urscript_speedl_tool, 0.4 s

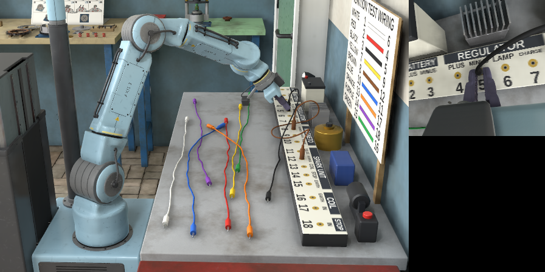R 243 548 1584, 66 75 -3, -5 0 -100, 10. Base. Camera 597, 0 38 93, 100 1 0

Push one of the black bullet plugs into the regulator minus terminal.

speedl(in_tool([0.000, 0.000, 0.000, 0.00, 0.00, 0.00]), a=5)
rq_move(182)
set_base([0.000, 0.000, 0.000])
